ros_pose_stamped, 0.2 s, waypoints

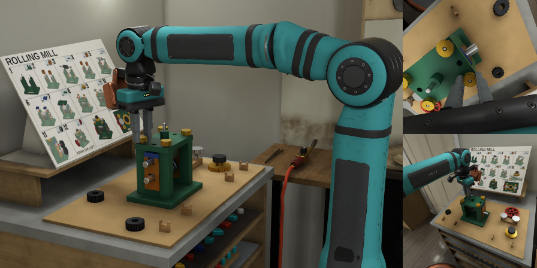R 570 -135 174, 0 0 -100, 46 89 0, 23. Camera -54 1172 576, 33 -91 -27, -94 -34 0
pose: {position: {x: 0.5704, y: -0.1348, z: 0.1739}, orientation: {x: -0.239, y: -0.971, z: 0.000, w: 0.001}}
gripper: {position: 0.0234}

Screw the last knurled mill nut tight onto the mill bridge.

pose: {position: {x: 0.5706, y: -0.1349, z: 0.1744}, orientation: {x: -0.342, y: -0.940, z: 0.000, w: 0.002}}
gripper: {position: 0.0000}
